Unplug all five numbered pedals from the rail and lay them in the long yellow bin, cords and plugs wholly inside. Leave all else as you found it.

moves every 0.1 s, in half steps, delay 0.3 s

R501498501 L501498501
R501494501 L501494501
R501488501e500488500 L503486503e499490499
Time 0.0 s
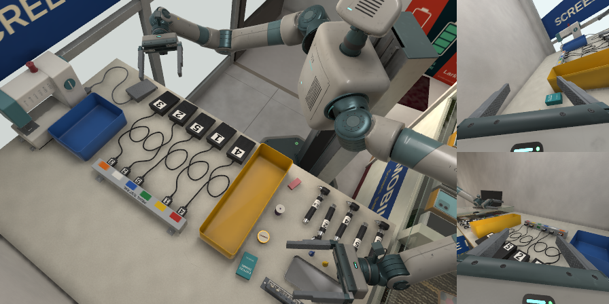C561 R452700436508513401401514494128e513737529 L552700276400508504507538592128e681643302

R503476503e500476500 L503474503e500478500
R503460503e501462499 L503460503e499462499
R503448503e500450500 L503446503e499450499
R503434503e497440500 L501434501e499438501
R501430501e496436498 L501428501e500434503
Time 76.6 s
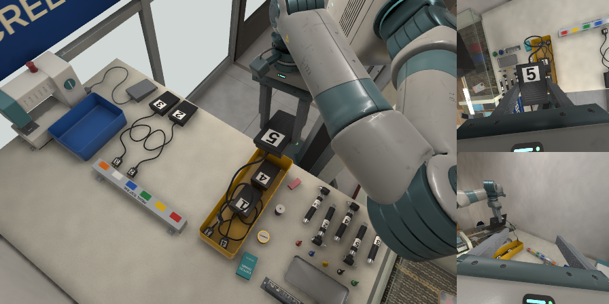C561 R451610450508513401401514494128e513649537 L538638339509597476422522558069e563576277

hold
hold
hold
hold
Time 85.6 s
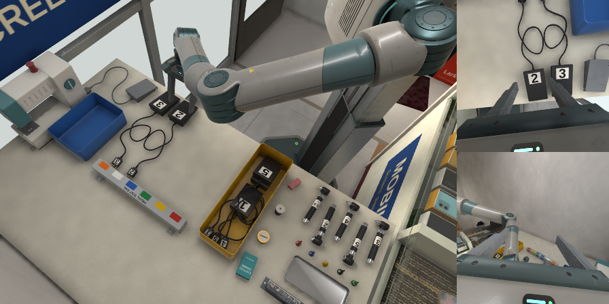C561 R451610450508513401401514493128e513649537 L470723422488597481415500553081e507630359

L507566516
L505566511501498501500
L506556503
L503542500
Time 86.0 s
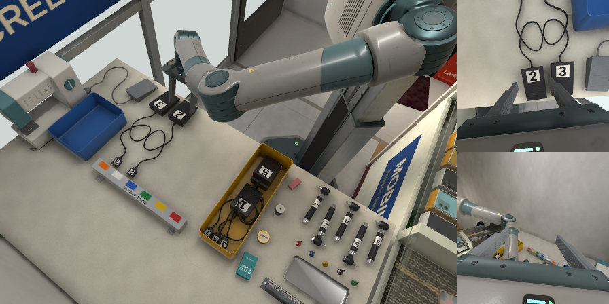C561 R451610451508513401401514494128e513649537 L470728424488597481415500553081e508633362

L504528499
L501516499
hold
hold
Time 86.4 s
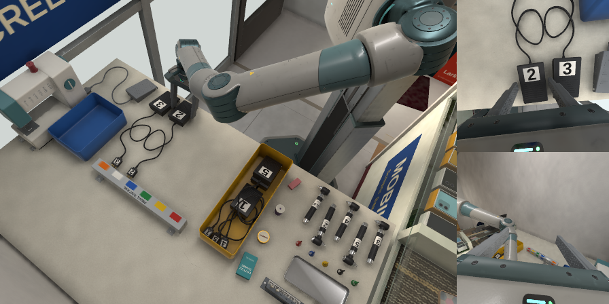C561 R451611451508513401401514494128e513649537 L471737426488598481415500552081e510639365

hold
L503498497500500500460
L503498497500500500460
L503498497500500500460
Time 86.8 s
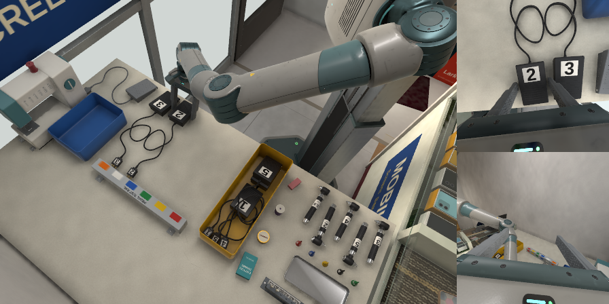C561 R451610451508513401401514493128e513649537 L470740426488598481415500552081e510641366

L503498497500500500490
L501496499500500500490
L501486499500500500490
L501472499
L497444494500502500500e485464490
L495418489
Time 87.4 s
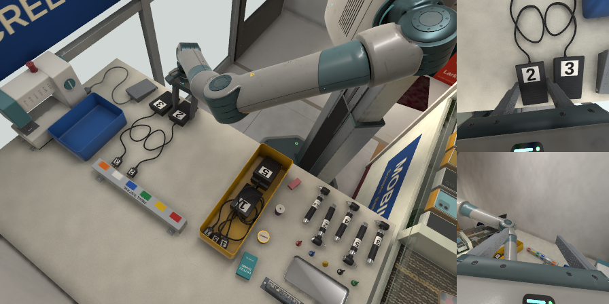C561 R451610451508513401401514494128e513649537 L471740426488598481415500552069e510641366

L485394478500504500500
L480380470500506500500
L470374457
L463372449500506500500
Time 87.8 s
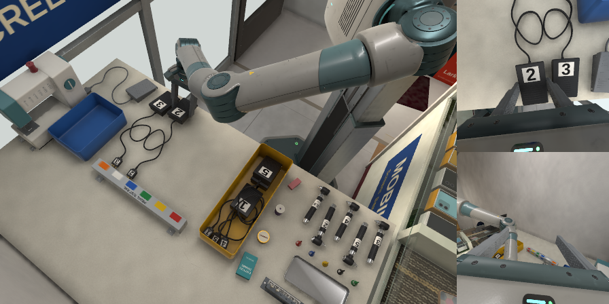C561 R451611451508513401401514493128e513649537 L470733425488597481415500553069e508637364

L458374441e488418449
L455376435e490418449
L455378435
L455378435
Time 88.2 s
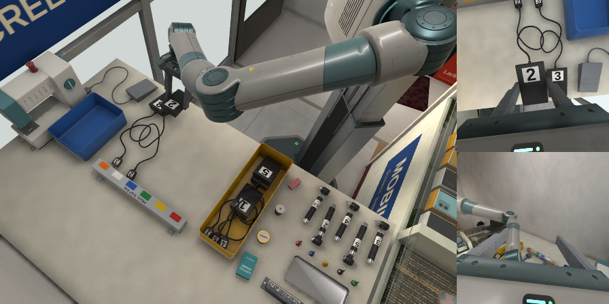C561 R451610451508513401401514493128e513649537 L466715420487598482417499555069e506625356

L458374438
L462372442
L469370447
L476368454e504422472
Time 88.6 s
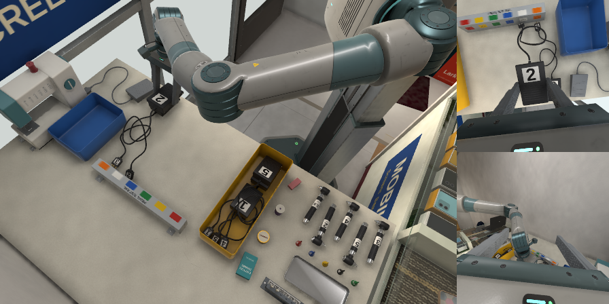C561 R451611451508513401401514494128e513650537 L458696410487598482417499556069e505613347

L486366458
L497366462
L513370464
L528378463
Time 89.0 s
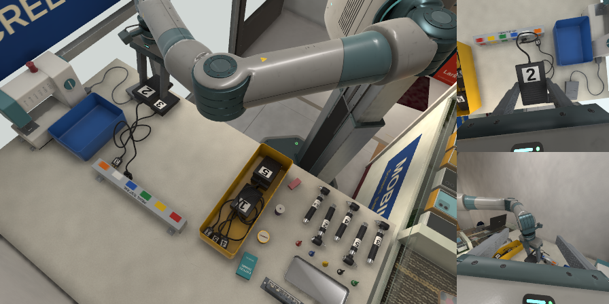C561 R451610450508513401401514493128e513650537 L453677402487598482417499556069e505601341

L545390460499502499500
L559402455e524442453
L572416449497500497500
L587430443496500496500
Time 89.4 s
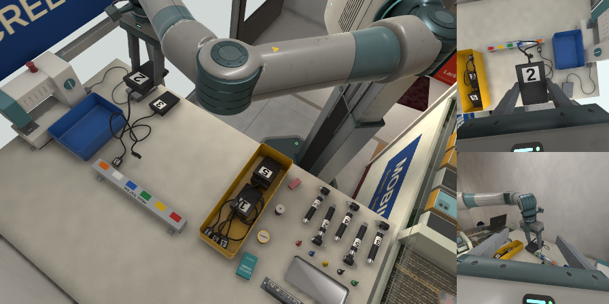C561 R451611451508513401401514493128e513650537 L453657396487598482417499556069e507590335

L600448434495500494500e543444432
L610462427496500493500e551448425
L619476422495500491500e555458421
L624486419495498491500
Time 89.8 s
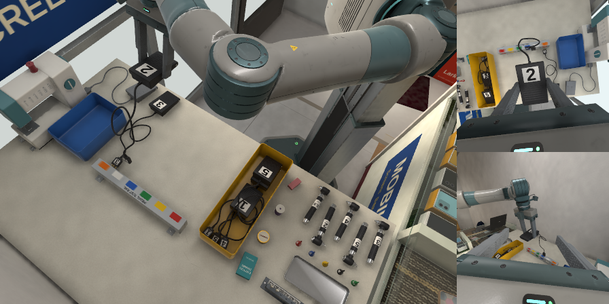C561 R451610451508513401401514493128e513649537 L463643389488597482418500557069e512581327

L627494416493498490500e559474423
L629496415492500488500e565466426
L629498415492500488500e568470426
L629500415492500488500e569484427
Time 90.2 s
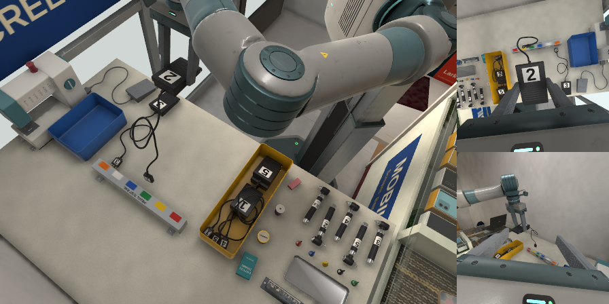C561 R451610450508513401401514493128e513649537 L480638378490597479418504557069e521574314

L627500416493498487500e570496426
L626500418493498487500
L619500422492498488500
L610500427493500490500
